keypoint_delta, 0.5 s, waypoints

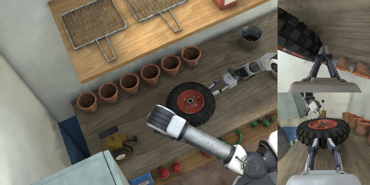R 164 1639 957, -89 11 -44, -44 0 90, 30. L -81 1651 823, 13 80 59, -93 30 -20, 0. Camera 1750, -13 85 51, 99 15 0

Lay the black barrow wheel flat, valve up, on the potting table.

R412529435493500511500500505 L411528462510498502510498500
